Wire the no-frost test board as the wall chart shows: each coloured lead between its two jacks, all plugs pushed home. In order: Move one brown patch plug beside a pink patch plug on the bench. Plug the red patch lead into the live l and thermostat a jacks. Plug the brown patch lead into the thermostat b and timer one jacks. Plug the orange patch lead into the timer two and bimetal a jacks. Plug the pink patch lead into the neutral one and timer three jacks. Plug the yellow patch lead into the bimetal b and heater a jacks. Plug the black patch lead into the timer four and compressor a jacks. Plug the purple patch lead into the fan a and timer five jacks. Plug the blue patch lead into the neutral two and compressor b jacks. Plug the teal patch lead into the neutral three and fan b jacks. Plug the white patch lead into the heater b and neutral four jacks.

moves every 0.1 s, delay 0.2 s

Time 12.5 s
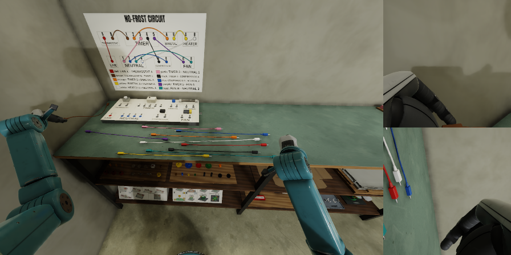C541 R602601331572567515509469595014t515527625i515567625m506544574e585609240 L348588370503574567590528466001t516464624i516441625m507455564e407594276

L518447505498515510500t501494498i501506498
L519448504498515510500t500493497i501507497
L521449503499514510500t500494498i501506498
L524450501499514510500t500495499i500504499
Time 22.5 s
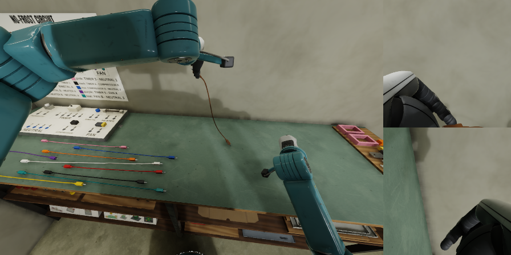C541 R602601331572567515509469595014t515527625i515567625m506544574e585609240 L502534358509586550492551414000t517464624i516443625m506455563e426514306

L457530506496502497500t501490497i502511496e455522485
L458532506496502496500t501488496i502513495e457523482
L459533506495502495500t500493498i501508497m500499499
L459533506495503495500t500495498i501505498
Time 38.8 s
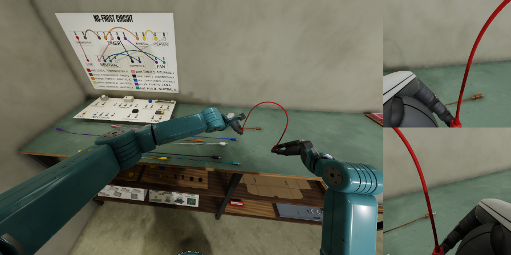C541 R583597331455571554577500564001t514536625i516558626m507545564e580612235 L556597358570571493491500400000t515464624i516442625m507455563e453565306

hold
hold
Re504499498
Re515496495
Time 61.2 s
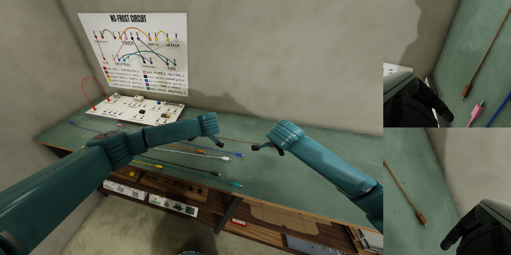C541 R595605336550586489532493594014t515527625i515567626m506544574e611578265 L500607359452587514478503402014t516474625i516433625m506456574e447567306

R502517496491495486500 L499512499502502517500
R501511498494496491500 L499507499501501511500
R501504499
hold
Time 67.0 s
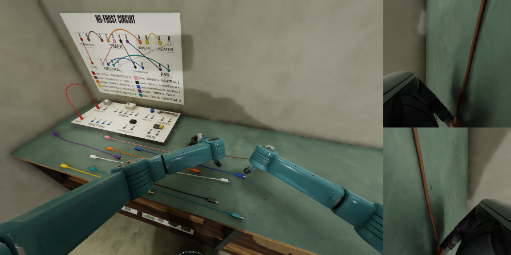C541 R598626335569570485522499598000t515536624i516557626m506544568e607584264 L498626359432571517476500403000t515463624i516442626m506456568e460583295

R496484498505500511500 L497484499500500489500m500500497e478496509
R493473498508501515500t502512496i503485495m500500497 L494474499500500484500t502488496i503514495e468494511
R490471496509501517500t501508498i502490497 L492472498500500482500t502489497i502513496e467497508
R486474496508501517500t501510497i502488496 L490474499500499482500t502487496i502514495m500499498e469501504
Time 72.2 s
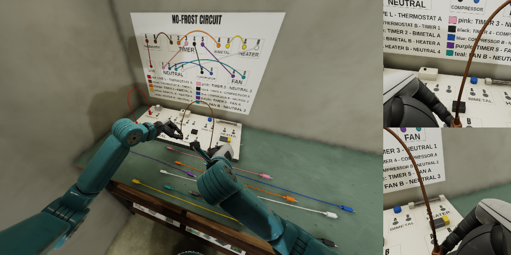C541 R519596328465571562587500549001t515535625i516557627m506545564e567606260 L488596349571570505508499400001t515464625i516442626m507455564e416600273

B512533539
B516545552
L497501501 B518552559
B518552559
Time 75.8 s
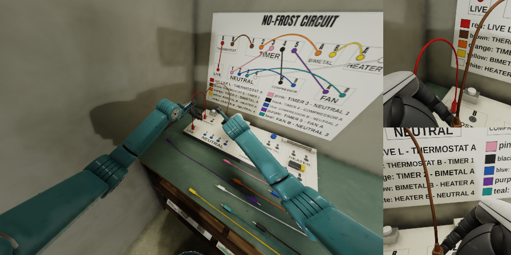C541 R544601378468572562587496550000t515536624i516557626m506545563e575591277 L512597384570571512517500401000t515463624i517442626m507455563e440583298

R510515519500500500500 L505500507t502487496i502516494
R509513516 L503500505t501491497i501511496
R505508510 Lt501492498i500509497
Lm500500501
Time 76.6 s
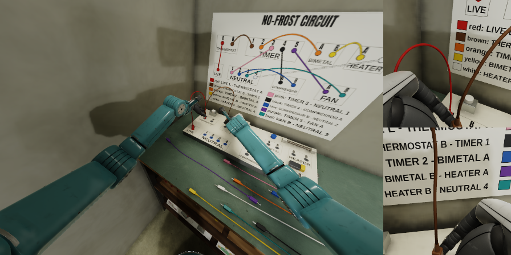C541 R550611391468572562587496550001t515535624i516557626m506545563e573587282 L516596390570571512517500402001t514464625i516442626m507455563e446578301

hold
hold
R501503501
R501505501
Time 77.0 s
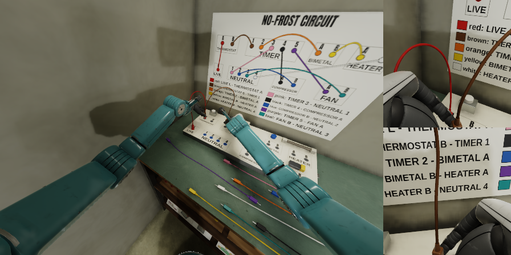C541 R550611391468572562587496550001t516535624i516557626m506545564e573587282 L516596390570571512518500402001t514464625i516442626m507455564e446578301

R500506501
R500506500
R500507500
R500507500
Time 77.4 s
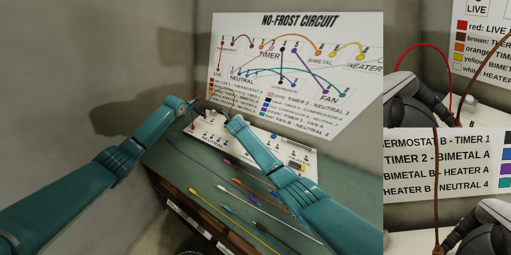C541 R551612391468572562587496550001t516535624i516557626m506545564e572588282 L516597390570571512518500402001t514464625i516442626m507455564e446578301

R500504500
hold
Rt501509498i502490497
Rt501511497i502488496
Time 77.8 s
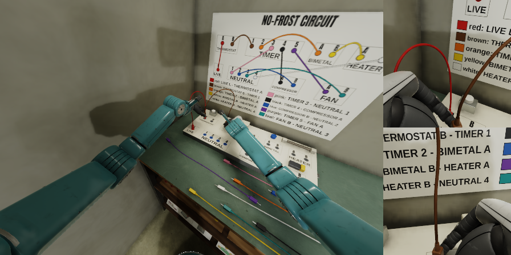C541 R551614391468572562587495550001t516535624i516557626m506545564e572588281 L516596390570571512518500402001t514464625i516442626m507455564e446578301

Rt501512497i502487496m500500499
Rt501514496i502484495
R500502500t502523491i504476490m500499500
Rt503532485i507467483
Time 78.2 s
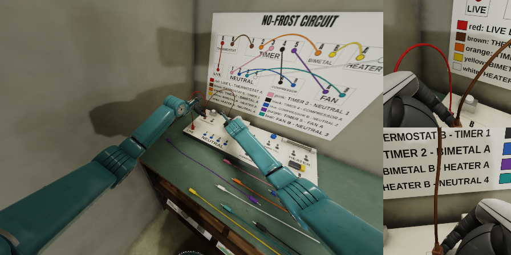C541 R551614391468572562587495550001t516536624i516557626m506545564e572588281 L516596390570571512518500402001t514464625i516442626m507455564e446578301

R500504500499500499500
R500505500i506466482m500501499
R499507500
R499509500
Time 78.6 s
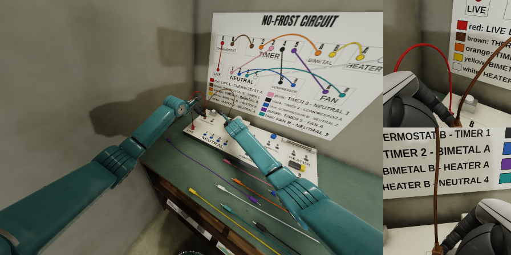C541 R551615391468572562586495550000t516537624i516557626m506544564e572588281 L516596390570571512518500402001t514464625i516442626m507455564e446578301

R500511500
R500512500
R500515500
R500518500
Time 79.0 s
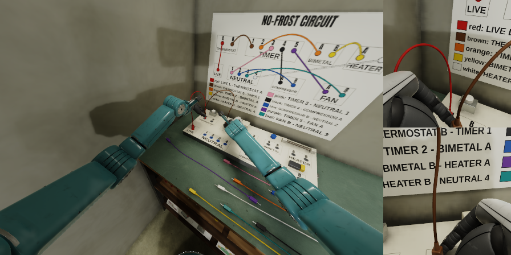C541 R551616392469572562586495550000t516537624i516557626m506545563e571588281 L516596390570571512518500402001t514464625i516442626m507455564e446578301

R500518500
hold
hold
hold
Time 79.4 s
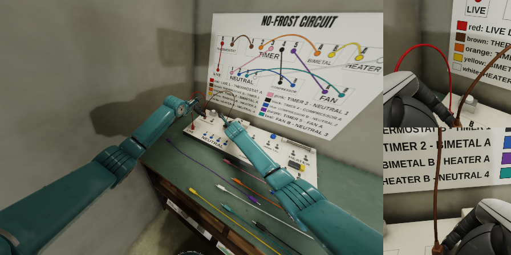C541 R551618392468571563586494550000t517537624i516557626m506545563e571589281 L516596390570571512518500402001t514464625i516442626m507455564e446578301

hold
hold
R500507500499500500500
R500501500500500500500t501524490i504473488
R500501500t500508497i501490497
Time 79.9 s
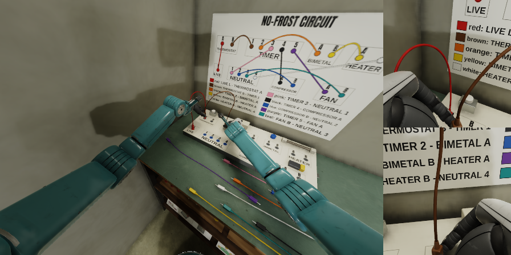C541 R551618392468571563586494550000t517537624i516557626m506545563e571589281 L516596390570571512518500402001t514464625i516442626m507455564e446578301

Rt500499500i500501500
R500501501
Rt501499500i500501500
Rt501498500i500502500
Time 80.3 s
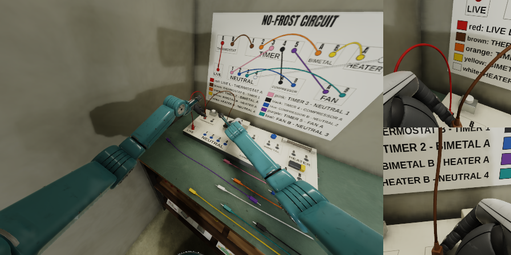C541 R551617391468571563586494550002t517535624i516558627m506545563e571589280 L516596390570571512518500402001t514464625i516442626m507455564e446578301

Rt500495500i499506499m500500502
Rt499490499i499510498m500501504
Rt498492500i499507499m500499505
Rt498497500m500498507
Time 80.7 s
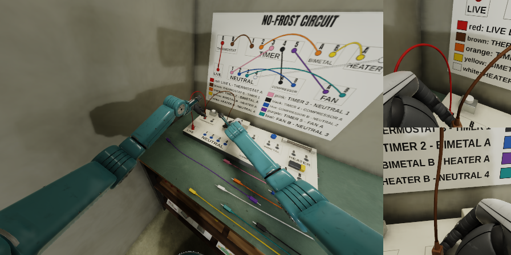C541 R551618391469571563586494550007t517532624i516562626m506545564e571589280 L516596390570571512518500402001t514464625i516442626m507455564e446578301

R500499499m500499504
R502493494i500499500m500501503e509501497
R504486489m500500502
R503481485499500501500m500500502
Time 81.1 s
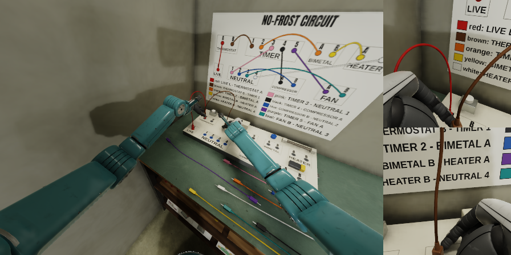C541 R551617391468571563586494550015t515526624i515568626m507544570e571589280 L516596390570571512518500402001t514464625i516442626m507455564e446578301

R499480482499500503500
R494478478499500504500m500500502
R489476473498500504500
R484474468e506506492
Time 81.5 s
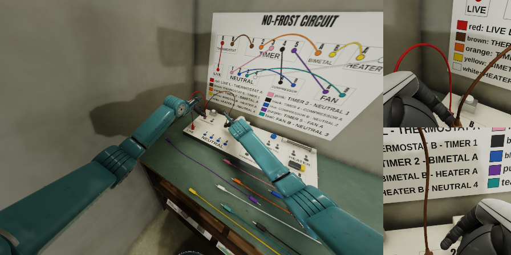C541 R551609384467571562587497550014t515527624i515567625m507544572e576591277 L516596390570571512517500402001t514464625i516442626m507455564e446578301

R480475463m500500501e503507491
R479480459e501509489
R481486457e499511487
R494492458500501500500e505512483
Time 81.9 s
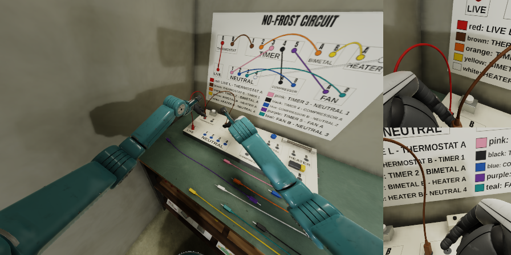C541 R545600372465571561587500550014t515527624i515567625m507544574e579594274 L516596390570571512517500402001t514464625i516442626m507455564e446578301

R509496460500502500500e513511479
R527498464500504500500e523508476
R539498467499505500500e530505474
R545497468499505500500
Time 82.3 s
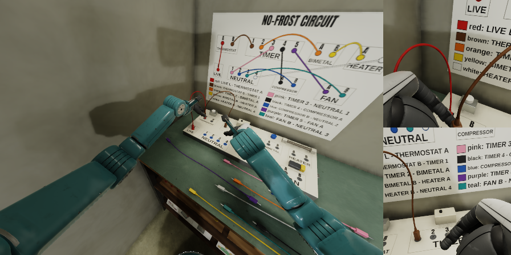C541 R544596353466570562588500548014t515527624i515567625m507544574e581599266 L516597390570571512517500402001t514464625i516442626m507455564e446578301

R546497468500505500500
R546497468500505500500
R542497470500504500500e533493467
R527497482
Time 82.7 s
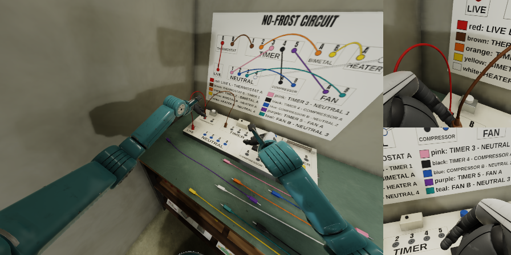C541 R560594341470570564590500543014t515527624i515567625m507544574e594600254 L516596390570571512517500402001t514464625i516442626m507455564e446578301

R510499494499501499500
hold
hold
hold
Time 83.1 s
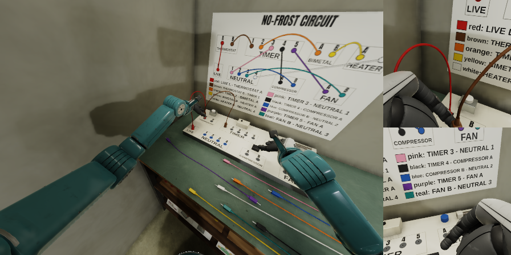C541 R572593333472571565592500539014t515527624i515567625m507544574e603598245 L516596390570571512518500402001t514464625i516442626m507455564e446578301

hold
R500500500
R501501500
hold
hold
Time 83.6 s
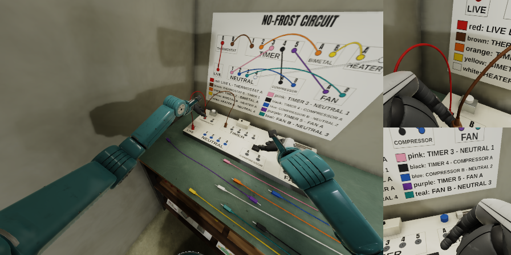C541 R572593333473571565592500539014t515527624i515567625m507544574e603598245 L516596390570571512518500402001t514464625i516442626m507455564e446578301

hold
L499500500
R499500501 L498500500 B500500498
R497500502 L496500501500499500500 B500500496
R495500503500499500500 L493500501 B500499495
R494500503500498500500 L491500501500498500500 B500499494
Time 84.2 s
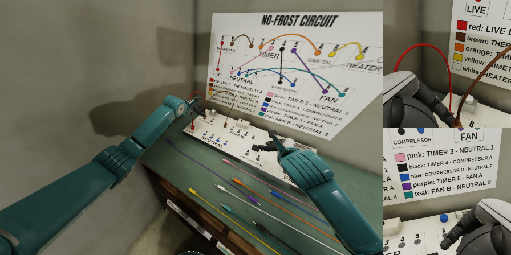C541 R572594333473571565592500539014t515527624i515567625m507544574e603598245 L515596390570571512518500402001t514464625i516442626m507455564e445578300

R493500504 L489500501 B500500492
R491500505501498500500 L487500501500498500500 B500500490
R489499506500497500500 L484500501500498500500 B500500488
R489500507500497500500 L484500500500497500500 B500500487
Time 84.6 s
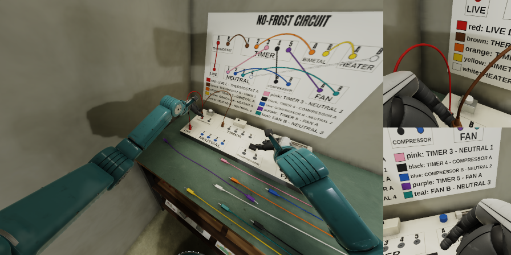C541 R569594334471571564591500541014t515527624i515567625m507544574e601599247 L512596390569571514520500402001t514464625i516442626m507455564e443579300

R488500507500497501500 L482500500500497500500 B500500486
R486500508500497500500 L480500500500497500500 B500500484
R485500508500496500500 L477500501500496500500 B500500483
R483500508500496500500 L477500500500496500500 B500500482
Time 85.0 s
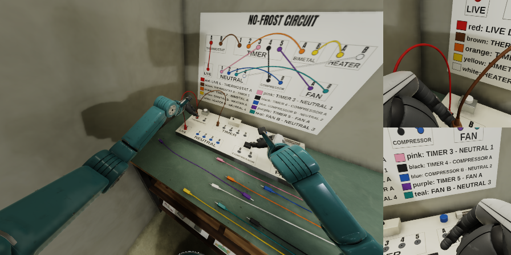C541 R564594338468571563589500545014t515527624i515567625m507544574e598599250 L504596391569571517524500403001t514464625i516442626m507455564e439581299

R482500509500496500500e493499511 L475500500500496500500 B499500480
R481500509500496500500 L474500499500496500500 B499500479
R481499509500496500500 L473500498500496500500 B500500479
R480500509500495500500 L472500498500496500500 B500499478
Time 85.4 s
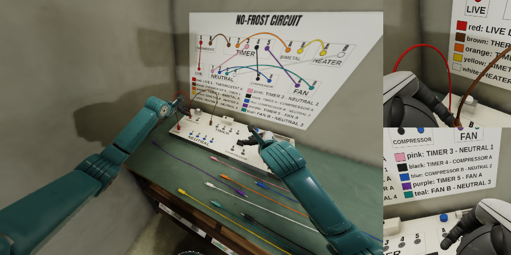C541 R557594341465571561587500550014t515527624i515567625m507544574e595600255 L494596391568571521530500404001t514464625i516442626m507455564e433583296

R479500510500495500500 L471501498499495500500e480503493 B500499477
R479500508500495501500 L471500497500495500500 B500500477
R478499508501495500500 L470500496500495500500 B500500477
R476500508500495500500 L468501496500495500500 B500500476
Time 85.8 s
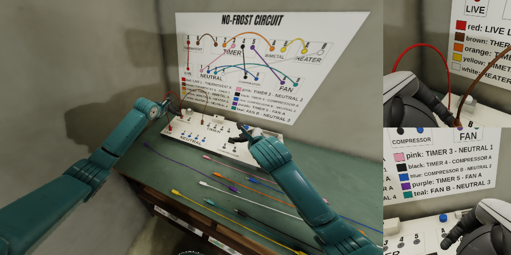C541 R548594345461571558583500556014t515527624i515567625m507544574e590600260 L482596390566571525536500407001t514464625i516442626m507455564e425585294

R477501508500495500500 L469500495500495500500 B500500475
R477500508500495500500e490497510 L470500495500495500500 B500500475
R476500507500495500500e491497510 L470500494500495500500 B500500476
R477500506500495500500 L470500494500495500500 B500500476
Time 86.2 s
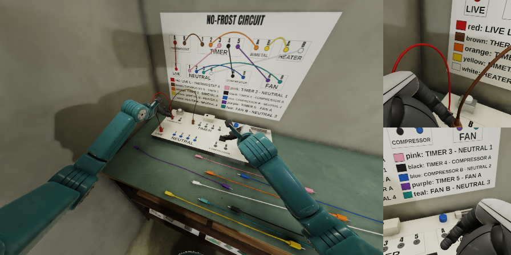C541 R538594348457571556579500561014t515527624i515567625m507544574e584600264 L469596388564571530543500409001t514464625i516442626m507455564e417587289

R477500506500495500500 L470501493499495500500 B500499476
R477499506500495500500 L471500493500495500500 B500499477
R478500505500495501500 L472500492500495500500 B500500478
R478500504500495500500 L472500492500496500500 B500500478
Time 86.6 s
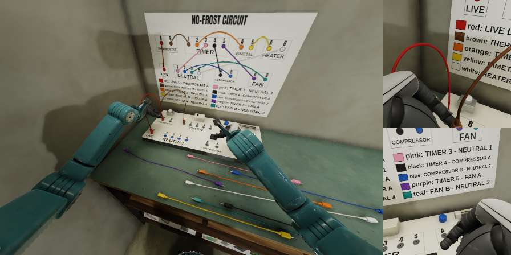C541 R530594350454571553575500566014t515527624i515567625m507544574e580599267 L458597386562571534548500412001t514464625i516442626m507455564e411588286

R478500504500495500500 L473500492500496500500e482498489 B500500478
R480500504500496500500 L476500492500496500500 B500500479
R481500503500496500500 L477500492500496500500 B500500480
R481500502500496500500e493497506 L477500492500496500500 B500500482
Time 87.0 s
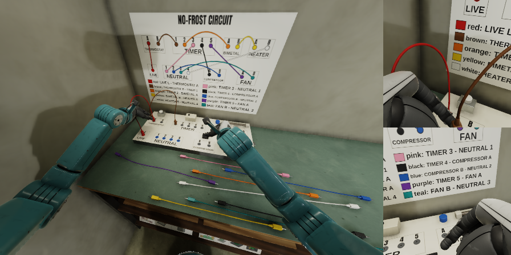C541 R519594352449571549569500572014t515527624i515567625m507544574e574598271 L445596382559571539555500416001t514464625i516442626m507455564e404588280

R483500502500496500500 L479500492500496500500 B500500483
R484500502500497500500 L481500493500497500500 B500499484
R485500501500497501500 L483501493499497500500 B500499485
R487500501500497500500 L485500494500497500500 B500500487
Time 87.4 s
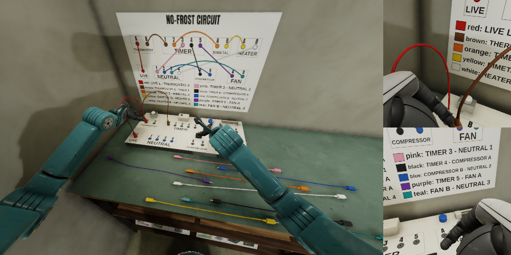C541 R512594353447571546565500576014t515527624i515567625m507544574e571597273 L436596379557571542559500419001t514464625i516442626m507455564e398588275

R488500501500497500500 L486500494500497500500 B500500488
R489500501 L487500495500498500500 B500500490
R492500501501498500500 L490500496 B500500491
R494499500 L492499497500499500500 B500500493
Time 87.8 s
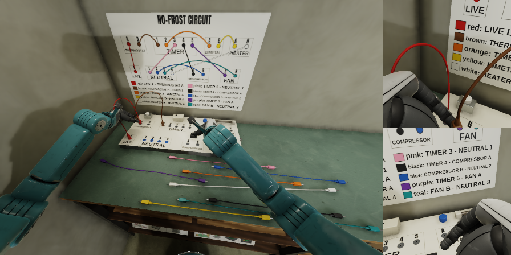C541 R506594354445571544562500578014t515527624i515567625m507544574e568596274 L430596377555571544563500422001t514464625i516442626m507455564e395588271

R495500500500499500500 L494500497 B500500495
R496500500 L496501498500499500500 B500500497
L498500499 B500500498
hold
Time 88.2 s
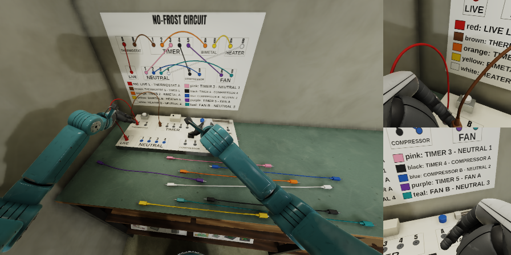C541 R504594354444571543561500579014t515527624i515567625m507544574e566596274 L427596375555571545563500423001t514464625i516442626m507455564e393587270

R500500500
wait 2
L500502500500493501500
L500504501500485501500
L501505502500481501500i501510497
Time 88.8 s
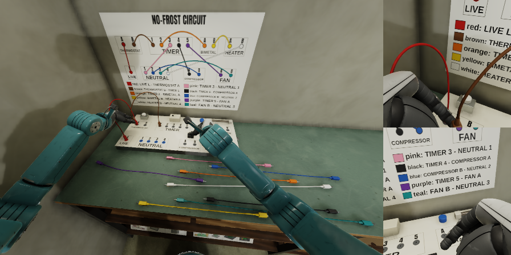C541 R503594354444571543561500579014t515527624i515567625m507544574e566596274 L426596375554571545564500424001t514464625i516442626m507455564e393587269

L502505503500481501500
L503506505500481501500t502489496i502512496
L504506507501480500500t502490497i502510497
L505508510500480500500t502489497i502512496
